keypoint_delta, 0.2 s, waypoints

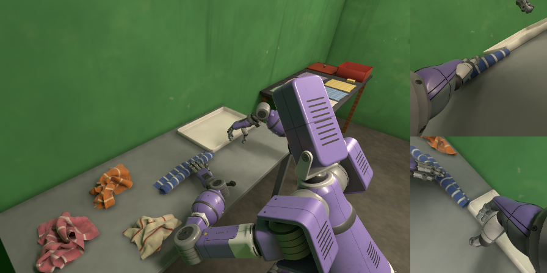R 209 749 1095, 0 100 0, -93 0 36, 54, tips 15 12 124, 21 81 125, 4 81 125, -12 81 122. L 28 873 899, -15 87 47, 51 47 -72, 29, tips 56 -104 75, 27 -143 97, 4 -153 102, -17 -145 98. Base. Camera 1702, 3 56 83, 100 -5 0

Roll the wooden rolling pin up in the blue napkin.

R500500500504501497496501501t500500500i500500500m500499500r500500500 L500508499502500499498496505t500500500i500501501m500500500r499500501 B500500500
